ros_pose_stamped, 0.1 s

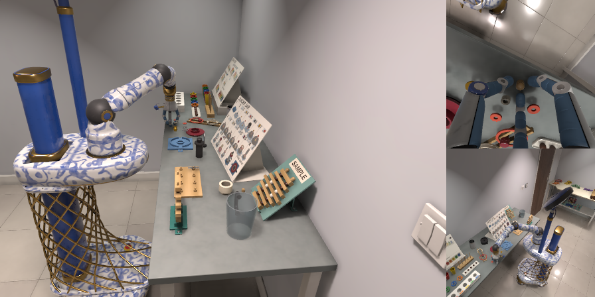R 323 522 15, 1 0 -100, 7 100 0, 29, tips 0 -23 147, 20 11 146, -20 11 146. Base. Camera 375 -1176 701, 15 88 -45, 99 -14 5
pose: {position: {x: 0.3228, y: 0.5223, z: 0.0149}, orientation: {x: 0.033, y: 0.999, z: -0.002, w: 0.006}}
gripper: {position: 0.0293}
thumb: {thumb_x: 0.0000, thumb_y: -0.0227, thumb_z: 0.1470}
index: {index_x: 0.0195, index_y: 0.0114, index_z: 0.1463}
middle: {middle_x: -0.0198, middle_y: 0.0111, middle_z: 0.1462}
base: {forward: 0.0000, left: 0.0000, turn_left: 0.000}

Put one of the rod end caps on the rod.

pose: {position: {x: 0.3229, y: 0.5225, z: 0.0126}, orientation: {x: 0.032, y: 0.999, z: -0.001, w: 0.006}}
gripper: {position: 0.0292}
thumb: {thumb_x: 0.0000, thumb_y: -0.0227, thumb_z: 0.1472}
index: {index_x: 0.0197, index_y: 0.0117, index_z: 0.1462}
middle: {middle_x: -0.0200, middle_y: 0.0111, middle_z: 0.1462}
